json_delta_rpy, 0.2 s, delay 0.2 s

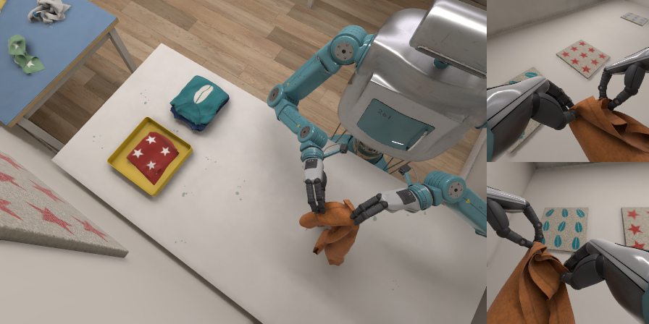R 533 -74 349, 68 65 -35, 56 -15 82, 0, tips 16 43 123, 20 55 125, 5 54 124. L 522 10 402, 71 -41 -57, -40 43 -81, 0, tips 17 -42 121, 21 -58 124, 4 -57 124. Base. Camera 774 -122 1196, -27 -22 -94, -54 84 -5

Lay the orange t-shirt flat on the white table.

{"right": {"position": {"x": -4.0, "y": -2.5, "z": 9.6}, "rotation": {"roll": -6.9, "pitch": -1.4, "yaw": -0.5}}}
